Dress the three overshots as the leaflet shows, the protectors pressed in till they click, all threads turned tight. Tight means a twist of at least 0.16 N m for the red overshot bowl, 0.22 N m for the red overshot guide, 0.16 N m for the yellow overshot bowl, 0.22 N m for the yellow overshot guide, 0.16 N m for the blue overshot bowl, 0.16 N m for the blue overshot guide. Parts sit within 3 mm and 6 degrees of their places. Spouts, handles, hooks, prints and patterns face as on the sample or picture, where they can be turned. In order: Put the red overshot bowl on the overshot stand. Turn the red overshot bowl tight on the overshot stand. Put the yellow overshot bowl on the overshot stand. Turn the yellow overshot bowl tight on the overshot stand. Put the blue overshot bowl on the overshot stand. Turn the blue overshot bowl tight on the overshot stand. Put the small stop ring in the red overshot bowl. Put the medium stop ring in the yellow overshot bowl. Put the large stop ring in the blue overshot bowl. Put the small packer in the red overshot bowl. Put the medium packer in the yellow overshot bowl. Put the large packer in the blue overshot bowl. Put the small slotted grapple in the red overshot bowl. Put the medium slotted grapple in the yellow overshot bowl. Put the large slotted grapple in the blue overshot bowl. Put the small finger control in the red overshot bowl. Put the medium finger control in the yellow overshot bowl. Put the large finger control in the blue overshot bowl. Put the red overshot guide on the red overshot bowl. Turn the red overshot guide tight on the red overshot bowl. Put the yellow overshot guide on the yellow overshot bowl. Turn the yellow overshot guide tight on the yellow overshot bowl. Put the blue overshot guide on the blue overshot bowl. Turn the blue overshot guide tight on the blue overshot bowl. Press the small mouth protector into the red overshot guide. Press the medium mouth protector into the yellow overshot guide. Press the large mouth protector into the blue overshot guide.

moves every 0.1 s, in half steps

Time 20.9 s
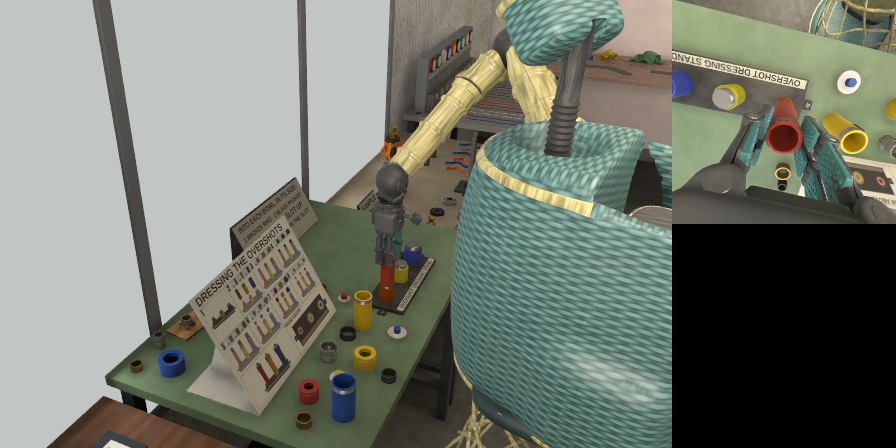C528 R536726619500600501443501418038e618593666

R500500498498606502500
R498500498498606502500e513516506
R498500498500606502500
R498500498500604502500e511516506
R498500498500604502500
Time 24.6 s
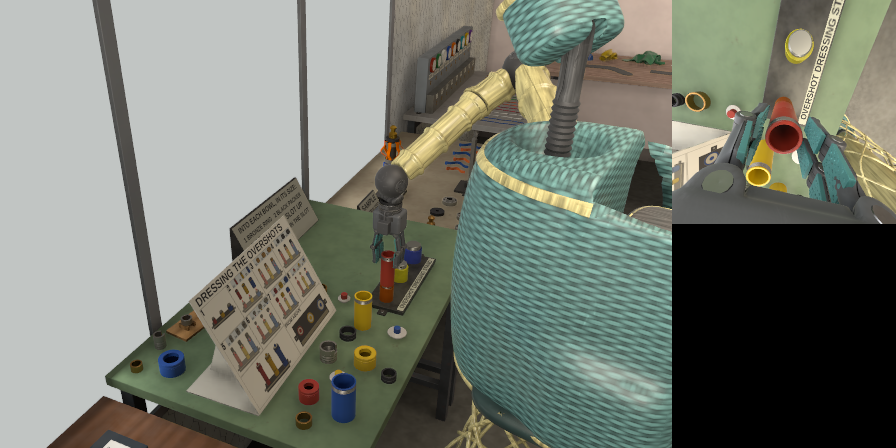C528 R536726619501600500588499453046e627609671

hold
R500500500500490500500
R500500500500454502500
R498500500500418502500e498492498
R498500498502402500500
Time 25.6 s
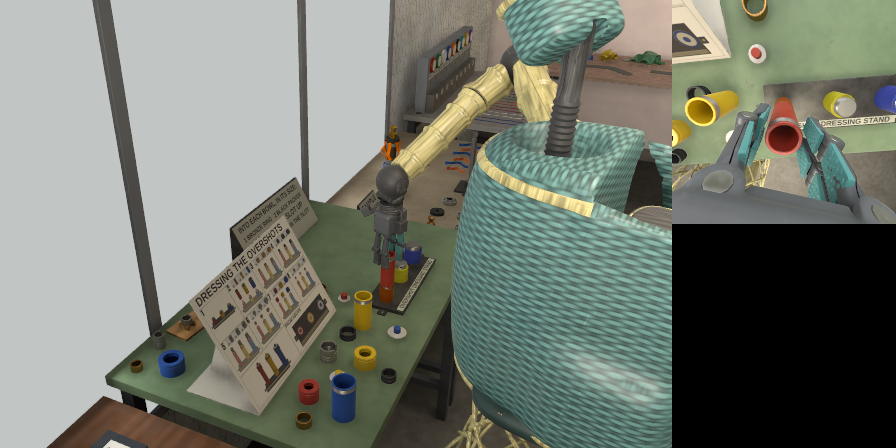C528 R536727619500600500565500576046e625605670

R498500498500398500500e498490498
R500498498500398500500
R502498498502398498500e491488498
R500500498502400498500
R500500498500400498500e493490497
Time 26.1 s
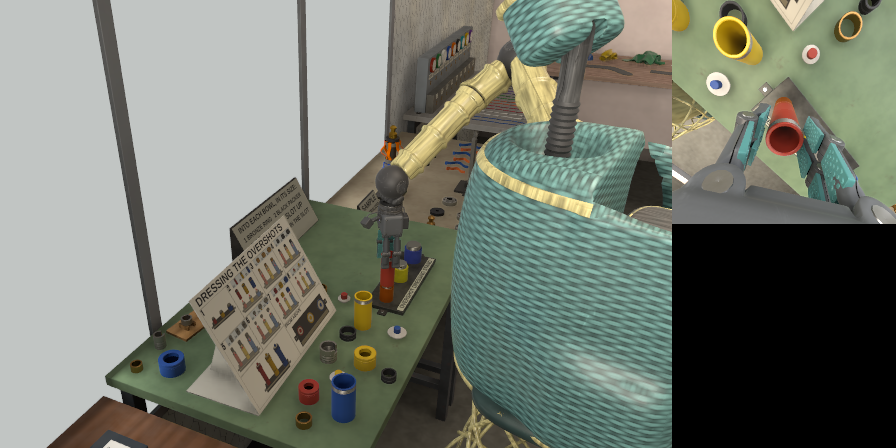C528 R536727619500600500476500597046e623602669

R500498500500398500500
R500498500500398500500e495488497
R500500498500400500500
R500502498500400498500e491490498
R498500498502398500500
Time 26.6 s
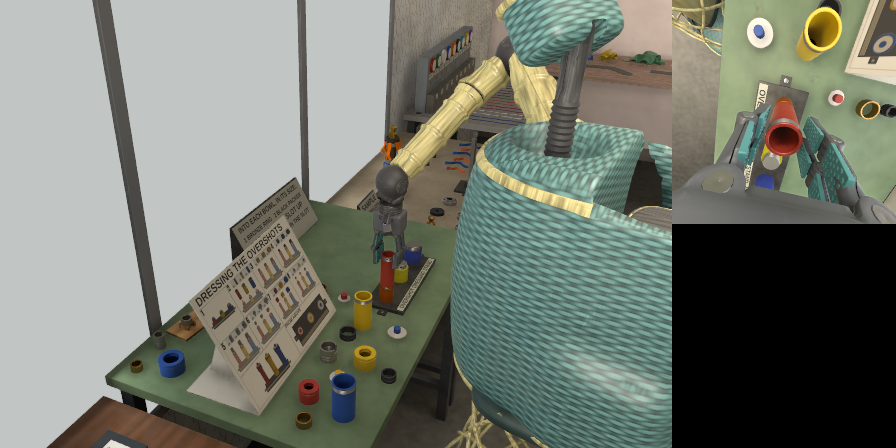C528 R536727619500600500407500538046e621599668

R498498500500398500500e493490497
R500498500500400500500
R500500500500400500500e495490497
R500500498502398500500e493492497
R500498498502398498500
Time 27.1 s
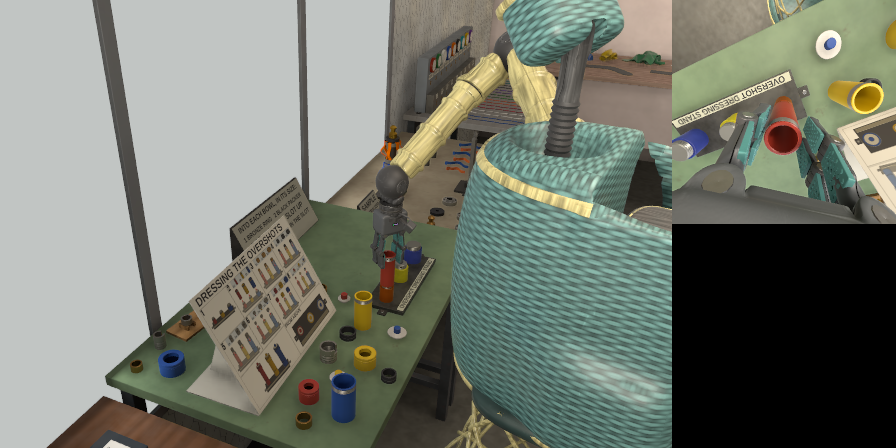C528 R536727619500600500415500447046e619596667

R500498498500398498500e491488496
R500500498500400500500
R500500500500400500500e495492497
R500498500500400500500e495490497
R500500498500398498500e493492497
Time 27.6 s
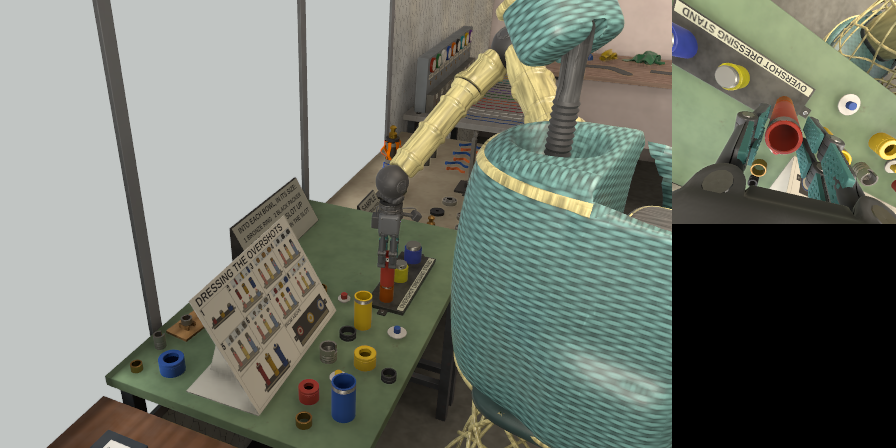C528 R536727619500600500493500400046e617592666

R500500498500400498500
R500500498500430500500
R498498498500470500500e500498500
R500498500
R500500500500500500482
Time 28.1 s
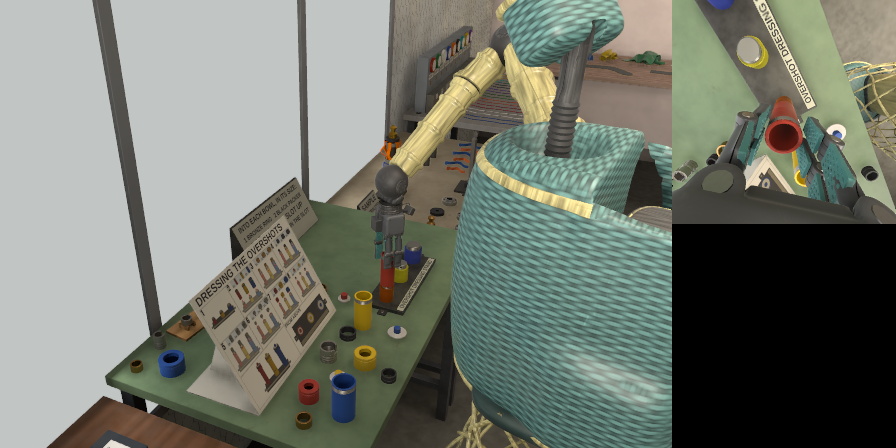C528 R536727619500600500534500406046e615591665

R500500500
hold
hold
hold
R500498498500530500500
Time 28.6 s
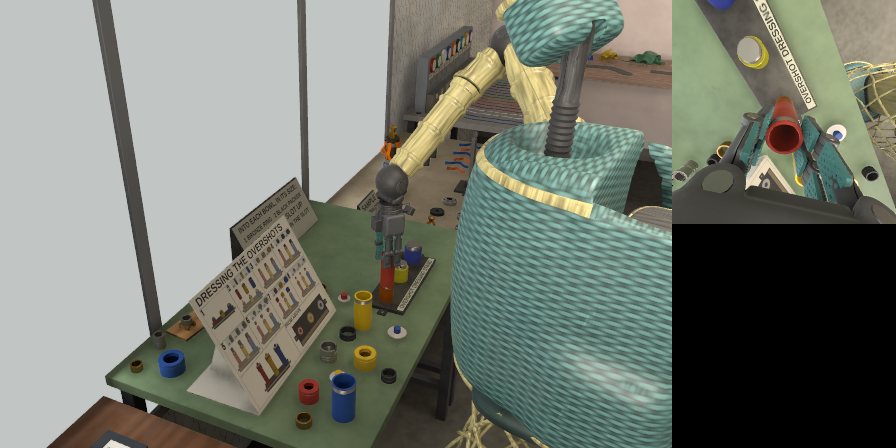C528 R536727619500600500532500405038e616591665

R500498498500570500500e505506503
R500500498500594500500e507512505
R500500498500600500500e507512505
R500500498500602502500e509512504
R500500498500602502500e509512504
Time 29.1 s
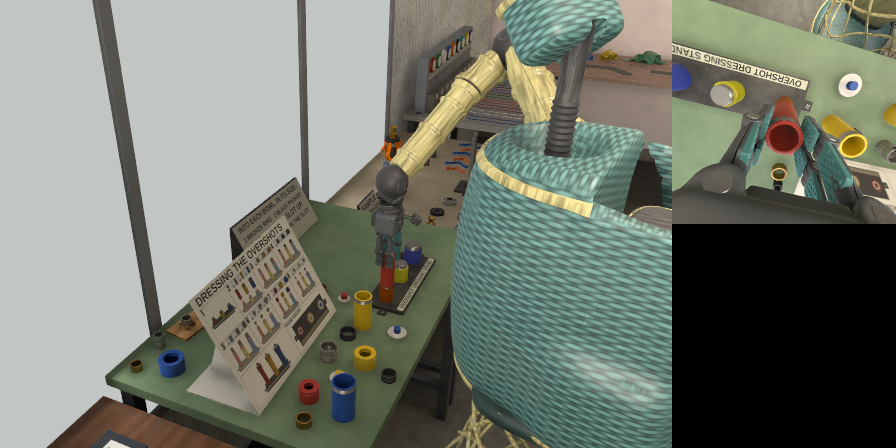C528 R536727620500600500448500415038e617593666

R499500496500602500500e507512505
R499500496500602500500
R499500496500602500500e509514506
R499500496500602500500
R499500496500600502500e509514504
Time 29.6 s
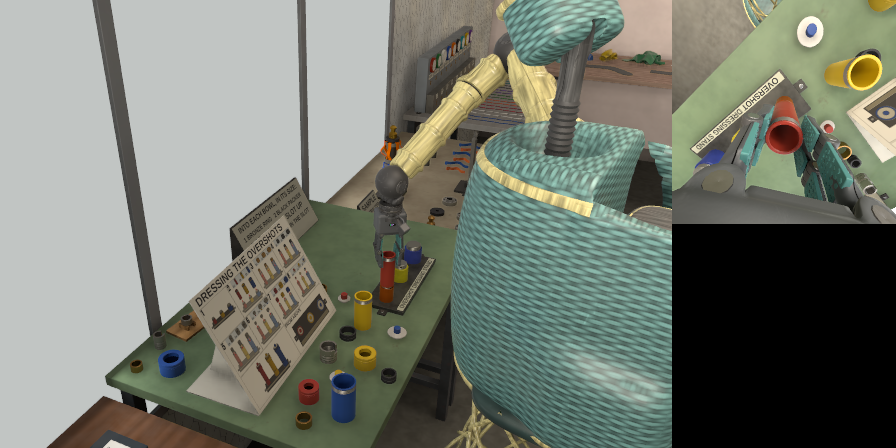C528 R536727620500600501400500493038e619596668

R499500496498600502500
R497500496498602502500e513514506
R497500496500602502500
R497500496500602502500e509516504
R497500496500600502500
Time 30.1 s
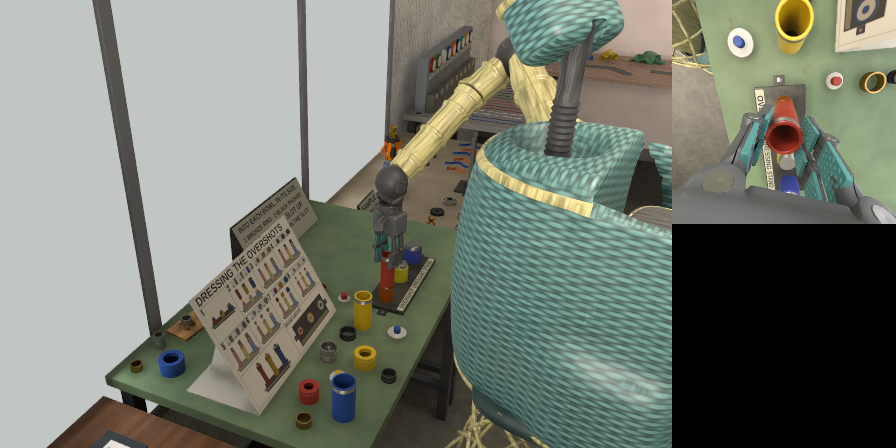C528 R536727620501600500436500577038e621600668

R497500496501600504500e513516506
R497500496501602504500
R498500498500602502500e511516504
R496500499500602502500
R496500499500602502500e509514504
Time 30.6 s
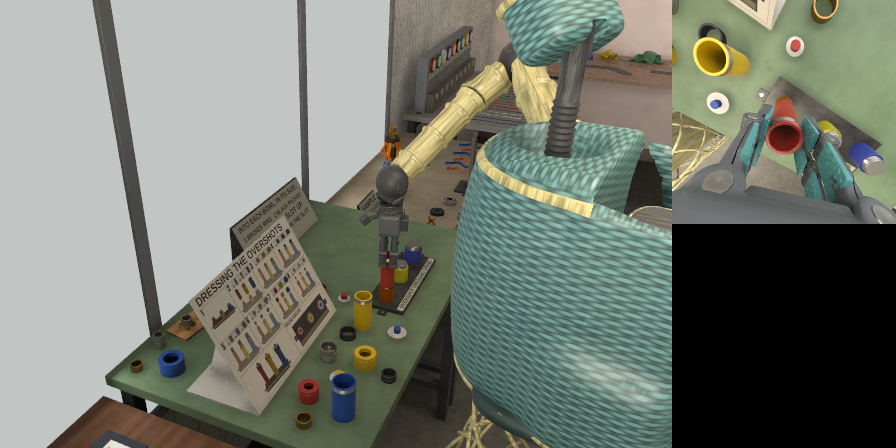C528 R536727619500600500524500597038e623603669

R496500499500602502500
R496500499500602502500e507514503
R498500500500600502500
R498500500500600502500e513516504
R498500500500602502500
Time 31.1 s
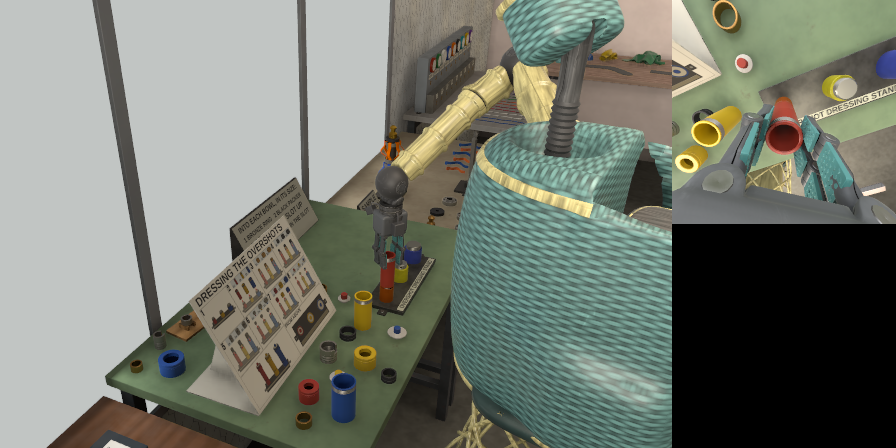C528 R536727619500600500593500537038e625606670

R498500500500602502500e509514502
R498500500500602502500
R498500500500602502500e513516504
R498498500500586502500
R500498500500546502500
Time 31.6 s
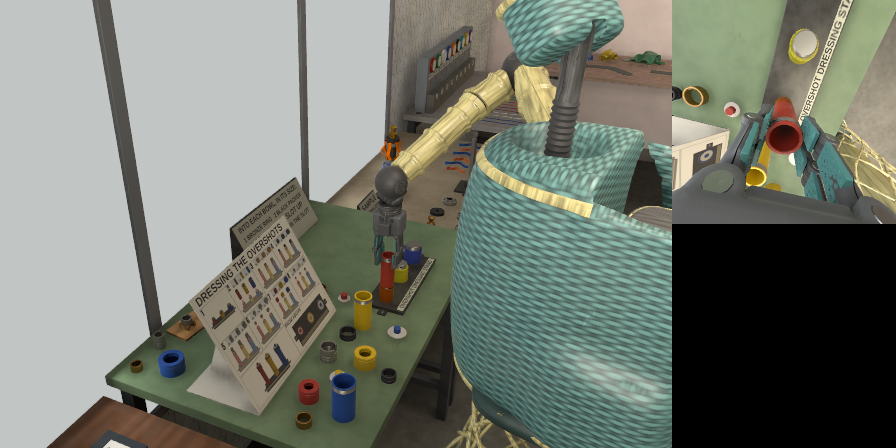C528 R536727619501600499589499455038e627610671

R500498500502514502500
hold
hold
R500498500500500502510
R500498500500500502509
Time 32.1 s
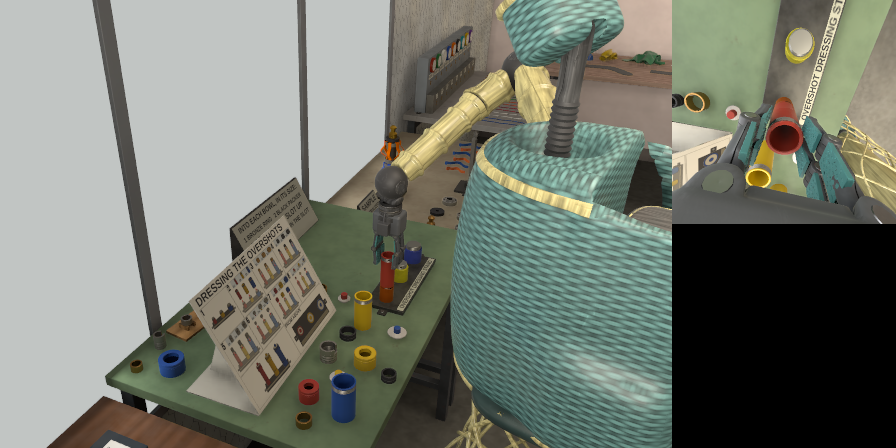C528 R536727619500600500588500453048e627610671

hold
hold
R500500498500482500500
R500500498500442500500e496496499
R500500498502410500500
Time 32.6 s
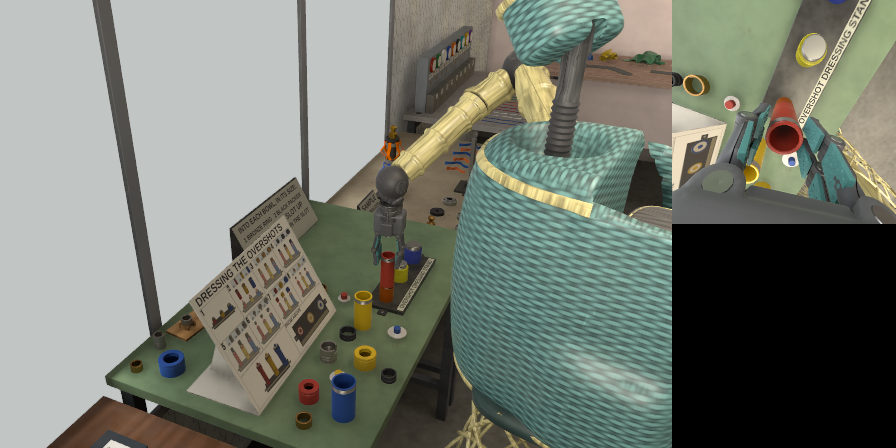C528 R536727619500600500598500479047e627609671

R500500498502398500500e491490498
R498500498500398498500
R500498498500400498500e493490497
R498498500500400500500
R500500500500398500500e493490497
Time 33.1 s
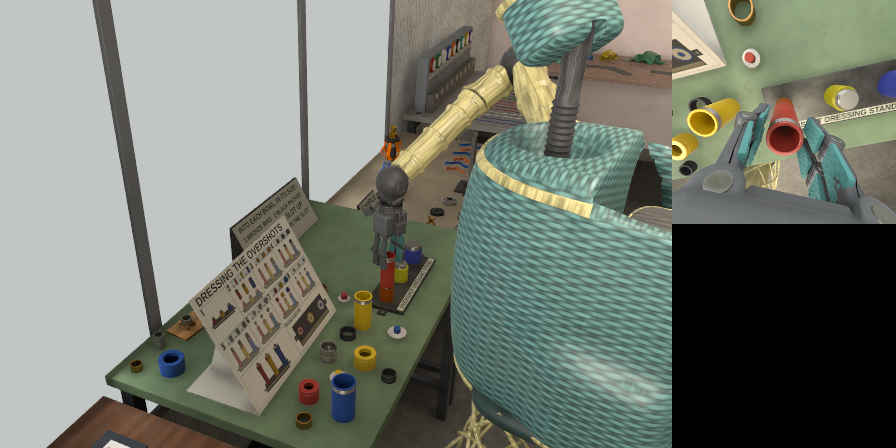C528 R536727619500600500574500567047e625606670

R500500500500398500500e493490497
R500500498500398498500e491490498
R500498498502400498500
R498498498502400500500e491488498
R500498498500398500500
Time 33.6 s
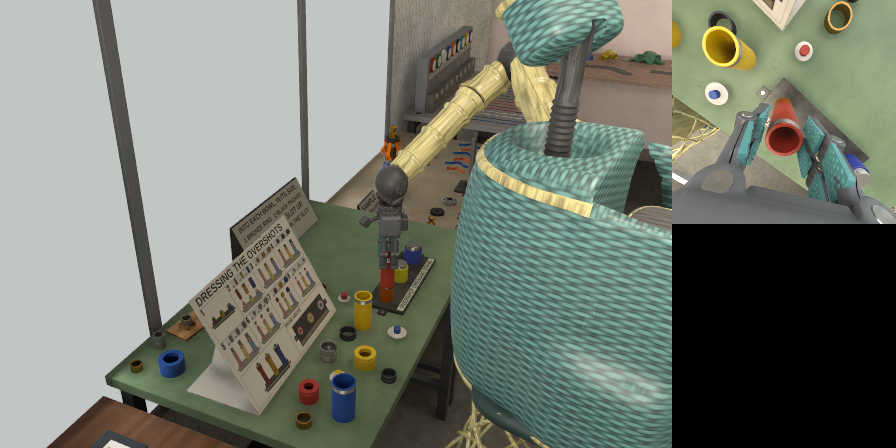C528 R535727619500600500489500599047e623603669

R502500500500398498500e493490497
R500500500500400500500
R498500498500400500500e493488497
R500498498500398500500
R500498498500398498500e493488497
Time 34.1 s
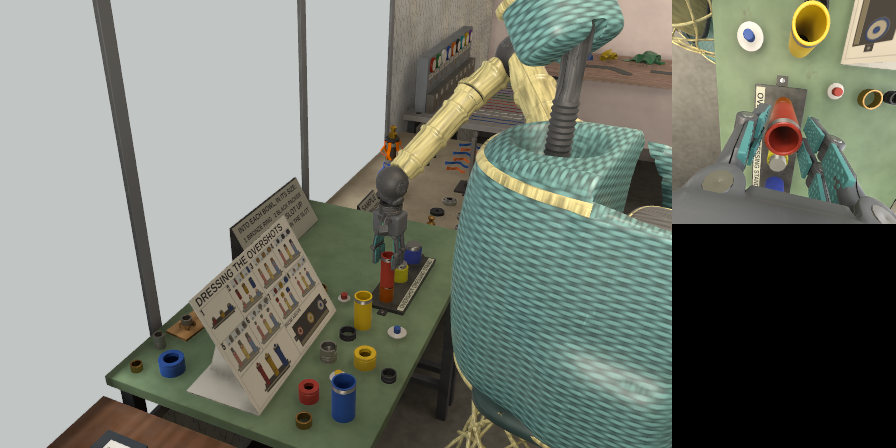C528 R536727619500600500413500549047e621599668

R500498498502400500500
R500500500502400500500e493490497
R500500500500398500500
R500500498500398498500e489490496
R498498498500398500500
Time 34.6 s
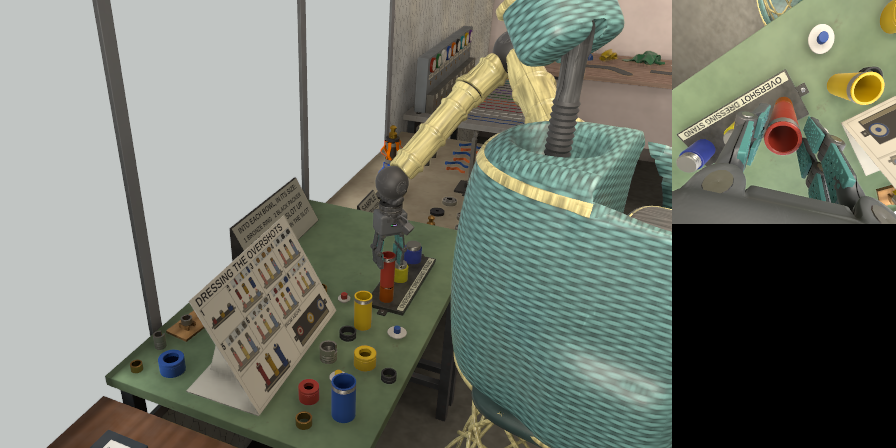C528 R536727619500600500409500458047e618596667

R498500498500400500500e491490496
R500500500502400500500e491490496
R500500500502400498500e491490498
R500498498500398498500
R500498498500398500500e493488495
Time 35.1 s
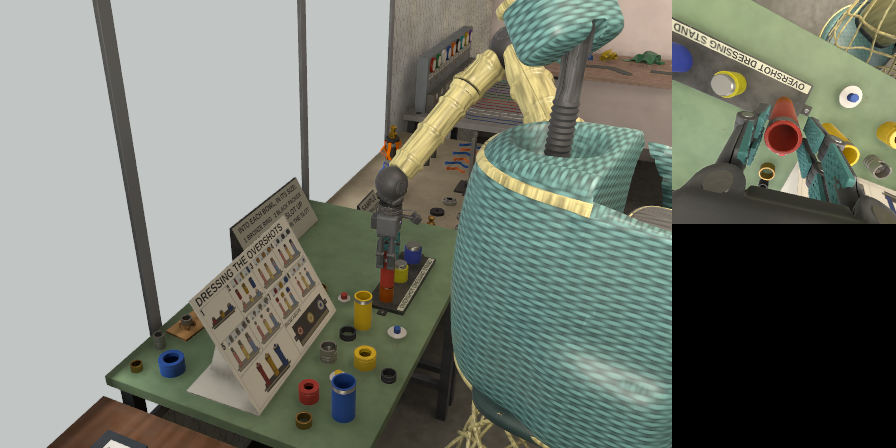C528 R536727619500600500481500402047e616593666

R500498498500400500500e495490497
R500500498500406500500
R500500500500440500500e495494497
hold
R500500498500498500500
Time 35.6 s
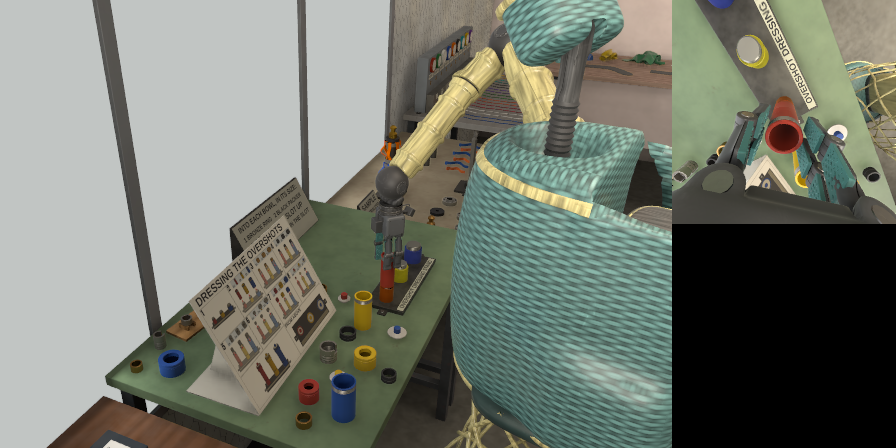C528 R536727619499600500534500406047e615591665

R500500498500500500482
hold
hold
hold
R500498498500506500500
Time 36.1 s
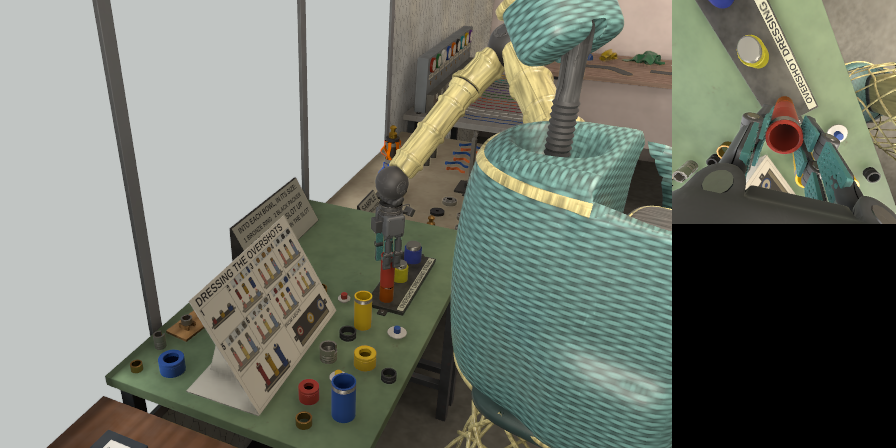C528 R536727619500600500534500406038e614591665

R500498498500542500500e502506502
R500500498500580500500
R500500498500598500500e507512505
R502500498500602500500
R502500498500602500500e511514506
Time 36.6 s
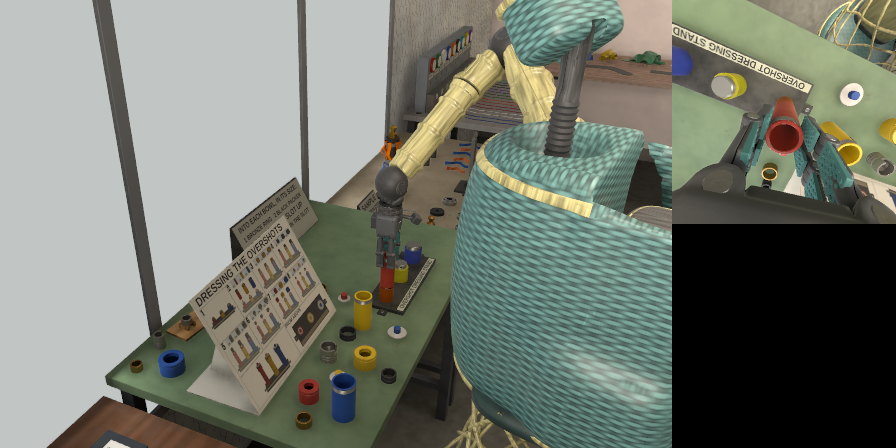C528 R536728620500600501459500409038e616593666

R499500496500602502500
R499500496498602502500e513516506
R499500496498602502500
R499500496498604500500e511516506
R499500496498602500500e511518506
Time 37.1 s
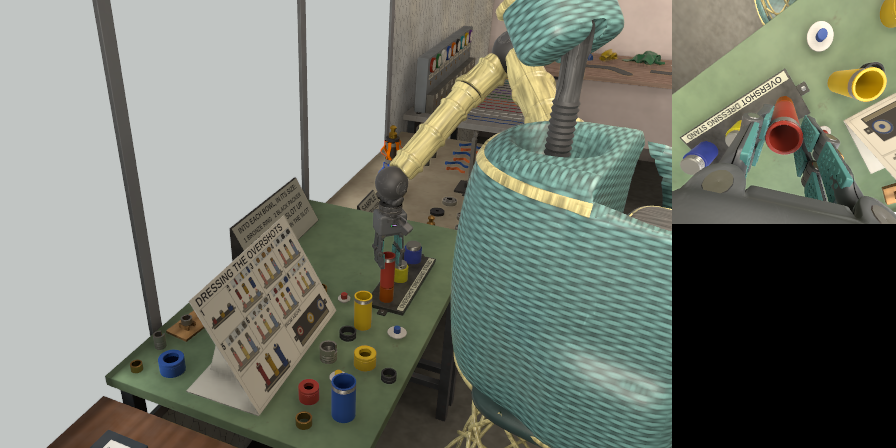C528 R536728620500600500402500480038e618596667

R499500496500602502500e511516506
R497500496500602502500
R497500496498602502500e511516504
R497500496498602502500e515518505
R497500496500602502500
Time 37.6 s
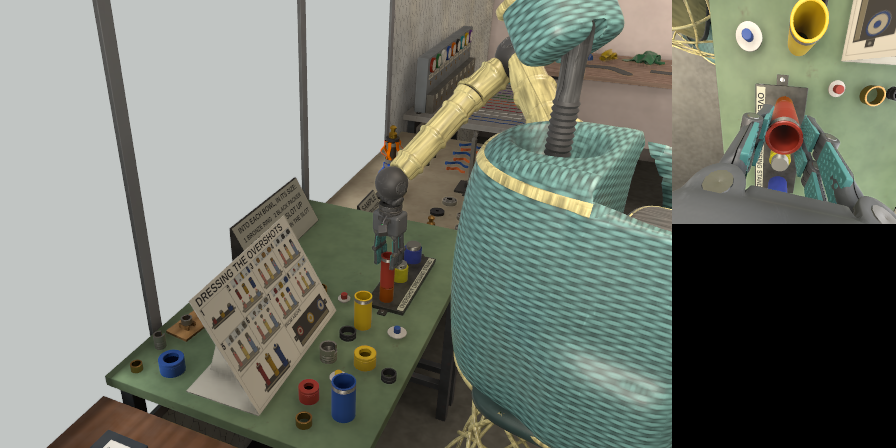C528 R536728620501600500426501567038e620600668

R497500496500604502500e509516504
R497500496500602502500
R497500496500602502500e513516506
R498500498500602502500
R496500499500602502500e511516504
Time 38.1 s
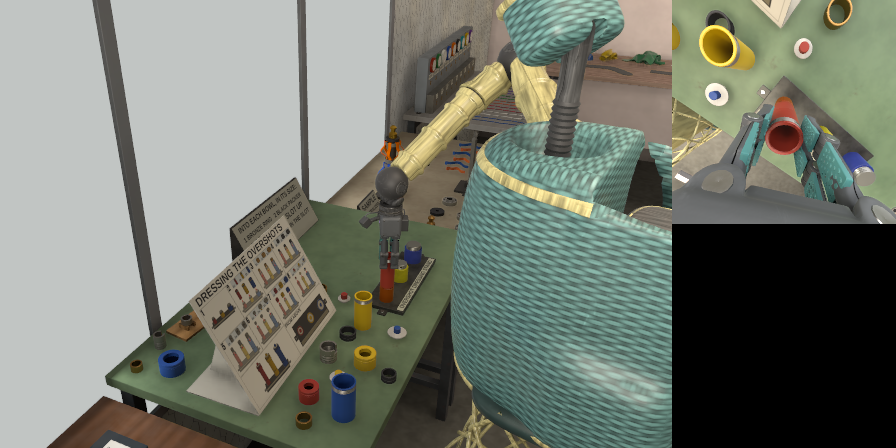C528 R536728619500600500511500599038e623603669

R496500499502602502500
R496500499502602502500e507514505
R498498498500602502500
R498498498500602502500e509514502
R498498500500602502500
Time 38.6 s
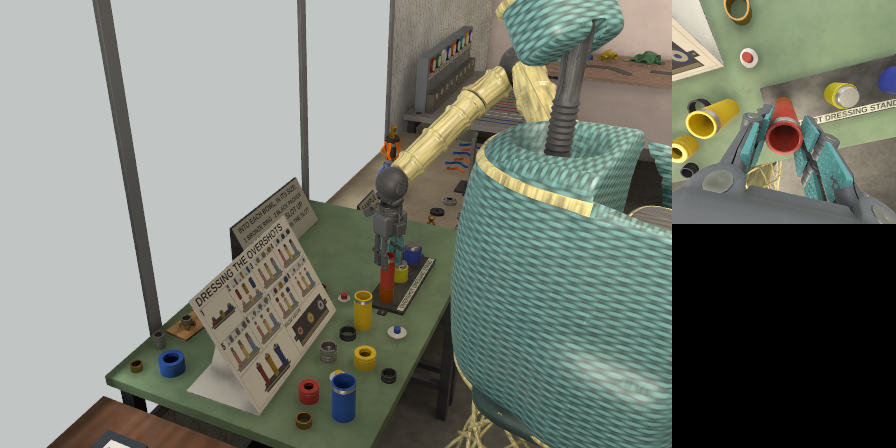C528 R536728619500600500587500549038e624606670

R498498500500602502500e511516502
R498498500500602502500
R498498500500602502500e513516504
R498498500500600502500
R498498500500574502500
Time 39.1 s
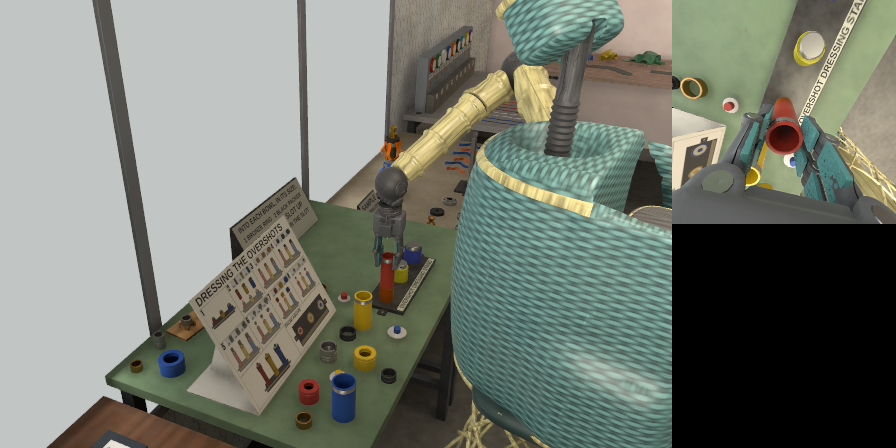C528 R536728619501600499592499461038e626610671

R498498500502536502500
hold
hold
R500498500500498502510
R500498500500498502509
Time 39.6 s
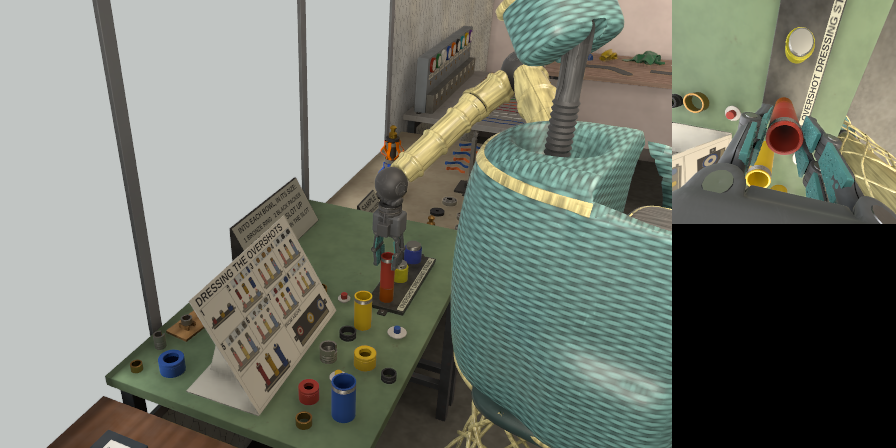C528 R536728619500600500588500453048e626610671

hold
hold
hold
R500500498500474500500e500502500
R500500498500434500500
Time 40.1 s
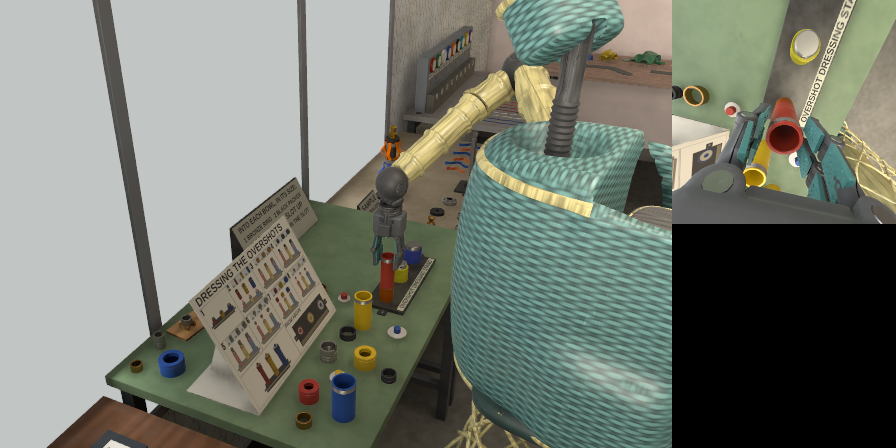C528 R536728619500600500594500466047e627610671

R500500500500408500500e493492497
R500500498502400500500
R500500498502398500500e491490498
R500498498500398498500
R500498498500400498500e493490497
